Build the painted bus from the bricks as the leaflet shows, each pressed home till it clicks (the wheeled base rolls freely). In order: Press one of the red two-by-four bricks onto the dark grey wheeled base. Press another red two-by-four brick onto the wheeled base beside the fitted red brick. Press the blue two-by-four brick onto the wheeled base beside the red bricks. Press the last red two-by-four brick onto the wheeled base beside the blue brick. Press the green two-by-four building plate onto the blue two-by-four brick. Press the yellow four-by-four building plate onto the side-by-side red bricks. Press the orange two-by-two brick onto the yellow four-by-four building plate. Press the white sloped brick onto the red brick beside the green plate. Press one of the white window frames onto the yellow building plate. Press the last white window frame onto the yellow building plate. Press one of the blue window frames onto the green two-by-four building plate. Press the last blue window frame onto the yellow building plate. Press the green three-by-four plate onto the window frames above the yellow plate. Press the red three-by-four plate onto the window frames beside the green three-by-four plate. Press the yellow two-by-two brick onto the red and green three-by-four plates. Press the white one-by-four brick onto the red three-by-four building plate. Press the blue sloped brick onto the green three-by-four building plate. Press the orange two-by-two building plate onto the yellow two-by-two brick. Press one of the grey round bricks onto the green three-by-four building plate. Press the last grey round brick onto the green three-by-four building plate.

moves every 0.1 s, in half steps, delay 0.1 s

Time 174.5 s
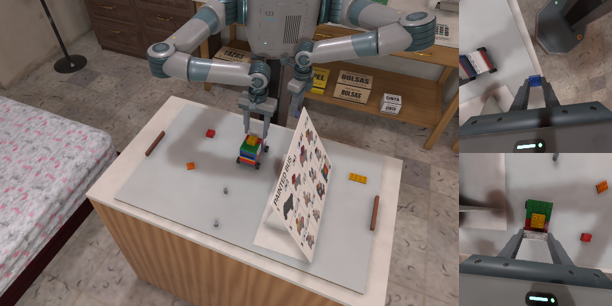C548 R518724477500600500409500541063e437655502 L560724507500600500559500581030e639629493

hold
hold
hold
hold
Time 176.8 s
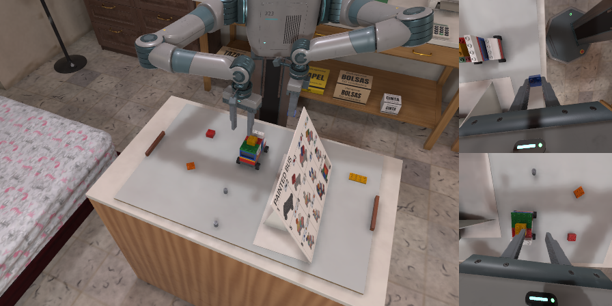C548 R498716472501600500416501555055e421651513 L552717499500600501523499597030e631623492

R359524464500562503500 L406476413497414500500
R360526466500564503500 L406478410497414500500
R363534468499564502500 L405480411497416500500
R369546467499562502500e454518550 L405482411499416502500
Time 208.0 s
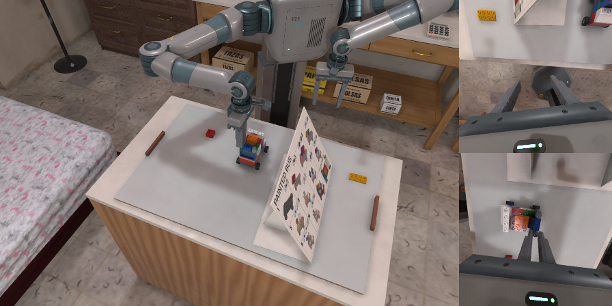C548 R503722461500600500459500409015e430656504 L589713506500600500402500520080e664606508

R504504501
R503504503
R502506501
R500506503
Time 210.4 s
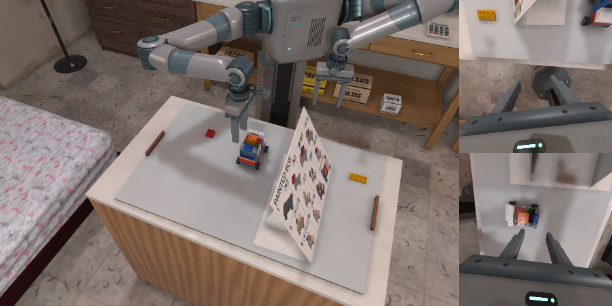C548 R500704462500600499456500410079e428648507 L589713506500600500402500520080e664605508

R417416520500514500500
R421438518502512501500
R435454516502508501500
R460472511
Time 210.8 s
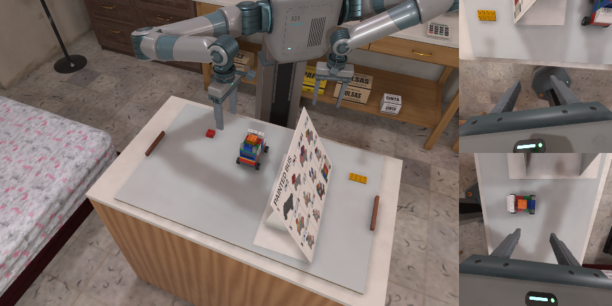C548 R488691464501600500450500414080e423646515 L589713506500600500402500520080e664605508

hold
hold
hold
R500498503
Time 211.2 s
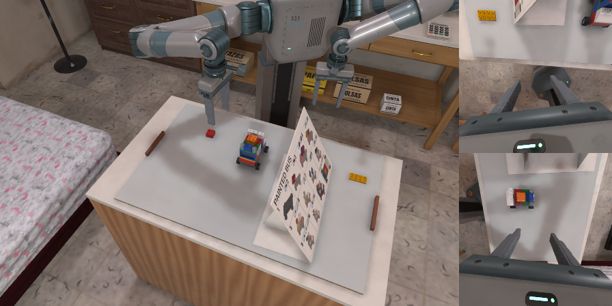C548 R484688465500600500449500414080e422646517 L589713506500600500402500520080e664605508

hold
hold
hold
hold
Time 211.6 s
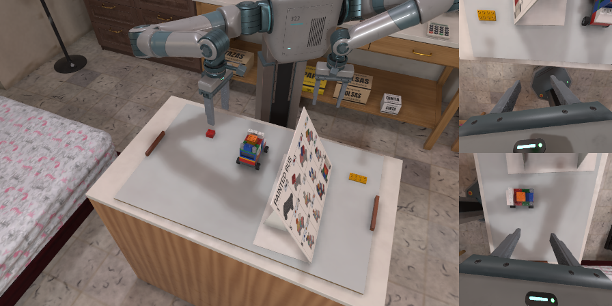C548 R484688465500600500449500414080e422646517 L589713506500600500402500520080e664605508

hold
hold
hold
hold
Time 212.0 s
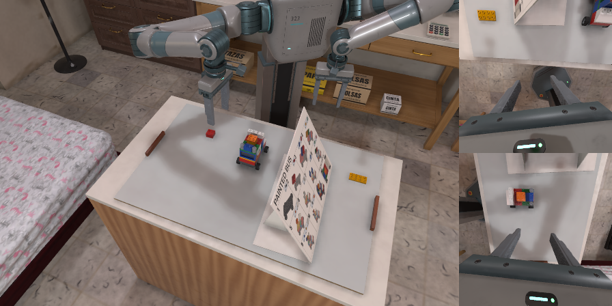C548 R484688465500600500449500414080e422646517 L589713506500600500402500520080e664605508

done
